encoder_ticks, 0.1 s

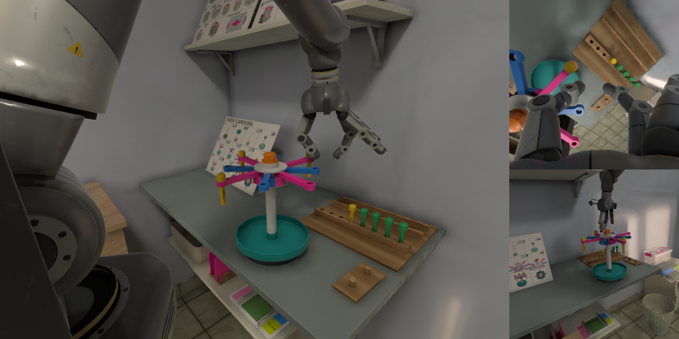R joints 55 21 8 96 -17 60 43, 458 -446 259, 16 -13 -98, -30 -95 8, 31, tips 0 -28 176, 30 124 158, 0 26 178, -30 124 158. Torso joints 697. Base. Camera -177 -198 444, 94 -9 -33, -11 -99 -4
2677,2285,2134,3141,1852,2734,2536,31,0,-28,176,30,124,158,0,26,178,-30,124,158,697,0,0,2048

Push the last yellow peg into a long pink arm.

2729,2368,2163,3079,1832,2747,2398,32,0,-28,176,30,124,157,0,27,178,-30,123,158,696,0,0,2048
